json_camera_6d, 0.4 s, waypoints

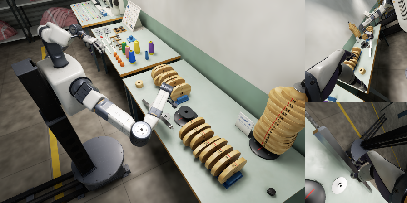R 39 90 1207, 19 43 88, -79 60 -12, 16, tips 14 30 126, 20 61 127, 4 61 127, -10 40 60, -21 39 55. L -420 -365 1381, 35 78 51, -80 -4 60, 96, tips 15 12 123, 21 -106 124, 4 -106 125, -13 -107 122, -28 -104 102. Base. Camera 998, -6 -72 -69
{"right": {"position": [0.039, 0.090, 1.207], "rotation": [0.587, 0.673, -0.451, -0.788, 0.603, -0.125], "gripper": 0.016, "thumb": [0.014, 0.030, 0.126], "index": [0.020, 0.061, 0.127], "middle": [0.004, 0.061, 0.127], "ring": [-0.010, 0.040, 0.060], "little": [-0.021, 0.039, 0.055]}, "left": {"position": [-0.420, -0.365, 1.381], "rotation": [-0.489, 0.621, -0.612, -0.799, -0.037, 0.600], "gripper": 0.096, "thumb": [0.015, 0.012, 0.123], "index": [0.021, -0.106, 0.124], "middle": [0.004, -0.106, 0.125], "ring": [-0.013, -0.107, 0.122], "little": [-0.028, -0.104, 0.102]}, "base": [0.000, 0.000, 0.000]}

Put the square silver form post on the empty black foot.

{"right": {"position": [0.030, 0.045, 1.182], "rotation": [0.710, 0.431, -0.557, -0.514, 0.857, 0.008], "gripper": 0.001, "thumb": [0.015, 0.038, 0.125], "index": [0.020, 0.055, 0.125], "middle": [0.003, 0.058, 0.126], "ring": [-0.010, 0.040, 0.061], "little": [-0.021, 0.039, 0.055]}, "left": {"position": [-0.420, -0.365, 1.381], "rotation": [-0.489, 0.621, -0.612, -0.799, -0.037, 0.601], "gripper": 0.096, "thumb": [0.015, 0.012, 0.123], "index": [0.021, -0.106, 0.124], "middle": [0.004, -0.106, 0.125], "ring": [-0.013, -0.107, 0.122], "little": [-0.028, -0.104, 0.102]}, "base": [0.000, 0.000, 0.000]}
